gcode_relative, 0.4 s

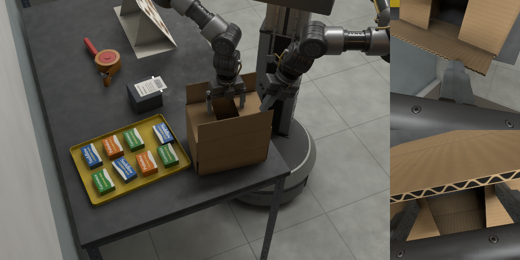R 497 -75 202, 7 4 -100, -59 81 -1, 106. L 545 66 304, 25 -34 -91, -53 73 -42, 0. Base. Camera 1554 243 1397, -59 -25 -77, -36 93 -2

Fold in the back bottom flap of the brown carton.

T2 G91 G1 X0.1 Y0.2 Z-6.8
